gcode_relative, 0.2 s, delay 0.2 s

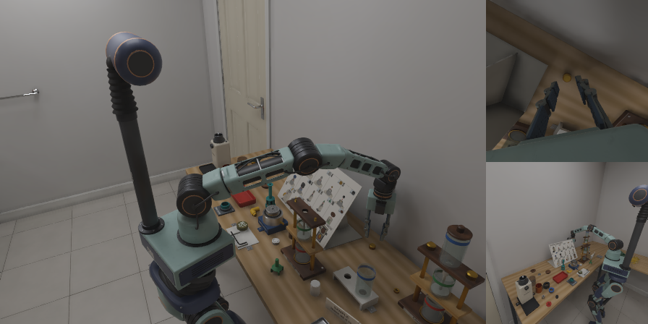R 635 -294 855, -1 0 -100, 46 -89 0, 42. Base. Camera -363 -781 1737, 53 70 -47, 78 -62 -5

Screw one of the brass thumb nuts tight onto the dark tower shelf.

G91 G1 X0.4 Y0.0 Z0.3 A-0.1 B0.1 C0.1 S42.4
